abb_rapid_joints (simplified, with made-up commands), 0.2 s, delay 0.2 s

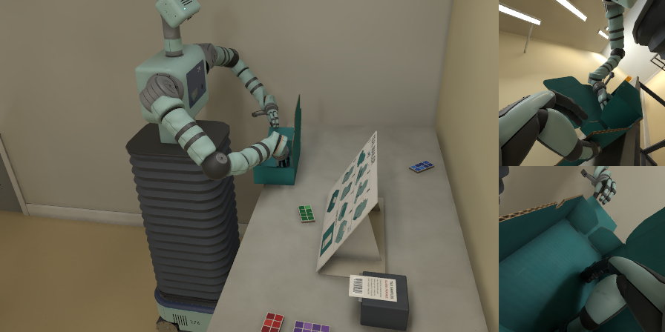R joints 45 32 -62 95 83 -59 -11, 396 -5 15, 3 1 -100, 10 99 2, 77, tips 12 -6 104, 18 83 105, 3 83 105. L joints 4 76 -48 101 -8 58 23, 314 265 74, 30 -69 -66, -26 61 -75, 36, tips 12 -14 104, 18 -62 105, 4 -63 105. Torso joints 347. Base. Camera 688 -1520 922, -24 84 -49, 97 23 -7
T_ROB_R: MoveAbsJ [44.5,32.5,-62.1,94.5,82.9,-59.1,-10.9], v10, fine, tool0;
T_ROB_R: g_MoveTo 76.6;
T_ROB_R: Set_thumb [12.4,-6.2,103.7];
T_ROB_R: Set_index [17.5,82.8,105.4];
T_ROB_R: Set_middle [3.5,83.2,105.2];
T_ROB_L: MoveAbsJ [4.0,76.1,-48.1,100.5,-7.6,57.7,22.8], v10, fine, tool0;
T_ROB_L: g_MoveTo 35.6;
T_ROB_L: Set_thumb [12.2,-14.5,104.3];
T_ROB_L: Set_index [17.5,-62.4,105.2];
T_ROB_L: Set_middle [3.7,-63.0,105.0];
Set_torso [347.0];
Set_base [0.0,0.0,0.0];

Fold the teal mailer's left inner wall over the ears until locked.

T_ROB_R: MoveAbsJ [44.6,32.5,-62.1,94.4,83.0,-59.2,-11.0], v10, fine, tool0;
T_ROB_R: g_MoveTo 75.6;
T_ROB_R: Set_thumb [12.5,-4.5,104.4];
T_ROB_R: Set_index [17.5,82.8,105.3];
T_ROB_R: Set_middle [3.5,83.4,105.6];
T_ROB_L: MoveAbsJ [4.8,76.5,-47.9,101.7,-7.6,58.0,23.5], v60, fine, tool0;
T_ROB_L: g_MoveTo 33.1;
T_ROB_L: Set_thumb [13.2,-16.5,105.3];
T_ROB_L: Set_index [17.9,-62.2,105.2];
T_ROB_L: Set_middle [3.6,-62.3,105.0];
Set_base [0.0,-0.1,0.0];
